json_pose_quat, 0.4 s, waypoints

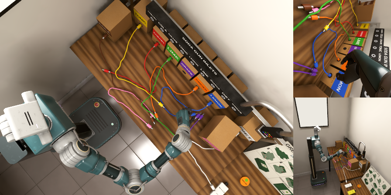R 585 -385 160, 69 -25 -68, 15 97 -20, 20, tips 15 23 124, 15 71 125, 6 44 74, -10 40 66, -22 39 59. Base. Camera 391 -239 1338, 6 6 -100, 77 -63 1
{"arm": {"position": [0.585, -0.385, 0.160], "rotation": [0.379, 0.032, 0.917, -0.122], "gripper": 0.020, "thumb": [0.015, 0.023, 0.124], "index": [0.015, 0.071, 0.125], "middle": [0.006, 0.044, 0.074], "ring": [-0.010, 0.040, 0.066], "little": [-0.022, 0.039, 0.059]}, "base": [0.000, 0.000, 0.000]}

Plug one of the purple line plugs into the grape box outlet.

{"arm": {"position": [0.640, -0.407, 0.094], "rotation": [0.379, 0.033, 0.917, -0.123], "index": [0.015, 0.072, 0.125], "little": [-0.021, 0.039, 0.059]}}
